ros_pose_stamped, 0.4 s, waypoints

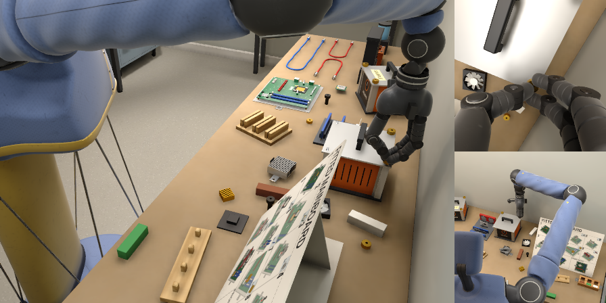R 870 -254 141, 0 1 -100, 100 -7 0, 0, tips 0 -6 172, 15 12 177, -15 4 175. Base. Camera 463 -979 662, 4 82 -57, 100 -4 1
pose: {position: {x: 0.8699, y: -0.2539, z: 0.1408}, orientation: {x: -0.733, y: -0.681, z: -0.003, w: 0.004}}
gripper: {position: 0.0000}
thumb: {thumb_x: 0.0000, thumb_y: -0.0062, thumb_z: 0.1724}
index: {index_x: 0.0152, index_y: 0.0116, index_z: 0.1773}
middle: {middle_x: -0.0152, middle_y: 0.0036, middle_z: 0.1747}
base: {forward: 0.0000, left: 0.0000, turn_left: 0.000}

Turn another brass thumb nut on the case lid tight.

pose: {position: {x: 0.8697, y: -0.2539, z: 0.1444}, orientation: {x: -0.733, y: -0.680, z: 0.000, w: 0.002}}
gripper: {position: 0.0170}
thumb: {thumb_x: 0.0000, thumb_y: -0.0230, thumb_z: 0.1765}
index: {index_x: 0.0152, index_y: 0.0207, index_z: 0.1779}
middle: {middle_x: -0.0152, middle_y: 0.0219, middle_z: 0.1779}
base: {forward: -0.0001, left: 0.0000, turn_left: 0.000}
